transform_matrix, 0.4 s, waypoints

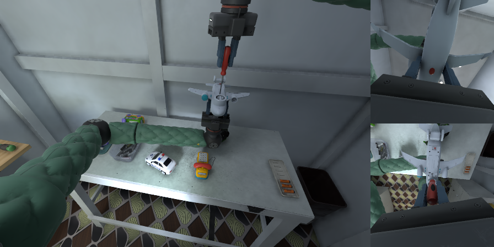R 629 -28 538, 2 1 -100, 29 -96 0, 22. L 650 -28 395, 0 0 100, 0 100 0, 51. Base. Head 9 39. Camera 150 13 684, 76 13 -64, 16 -99 0
right matrix: 0.955 0.295 0.024 0.629 0.295 -0.956 0.009 -0.028 0.026 -0.001 -1.000 0.538; gripper: 0.022
left matrix: 1.000 -0.001 -0.003 0.650 0.001 1.000 0.002 -0.028 0.003 -0.002 1.000 0.395; gripper: 0.051
base: 0.000 0.000 0.000
head: 0.164 0.681

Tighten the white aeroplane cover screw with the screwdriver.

right matrix: 0.808 -0.588 0.026 0.628 -0.589 -0.808 0.006 -0.032 0.018 -0.020 -1.000 0.536; gripper: 0.000
left matrix: 1.000 -0.001 -0.001 0.650 0.001 1.000 0.002 -0.028 0.001 -0.002 1.000 0.398; gripper: 0.041
